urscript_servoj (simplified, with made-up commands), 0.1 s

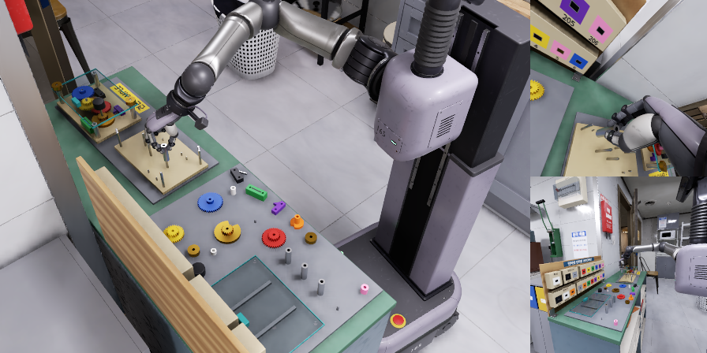R joints 118 60 64 99 -110 -68 65, 568 -272 145, 0 0 -100, 92 -39 0, 5, tips 13 29 104, 20 44 105, 5 48 105, -9 36 47. Torso joints 657. Base. Camera 845 648 1054, -35 -58 -74, -85 52 0
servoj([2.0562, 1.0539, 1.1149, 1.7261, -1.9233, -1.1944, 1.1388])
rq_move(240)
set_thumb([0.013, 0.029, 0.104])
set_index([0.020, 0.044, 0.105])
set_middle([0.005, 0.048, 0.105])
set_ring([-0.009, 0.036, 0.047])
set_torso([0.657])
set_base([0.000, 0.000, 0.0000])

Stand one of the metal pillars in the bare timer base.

servoj([2.0234, 1.0772, 1.1168, 1.5146, -1.8860, -1.1310, 0.9824])
rq_move(255)
set_thumb([0.013, 0.038, 0.101])
set_index([0.019, 0.042, 0.104])
set_middle([0.005, 0.043, 0.103])
set_ring([-0.009, 0.035, 0.047])
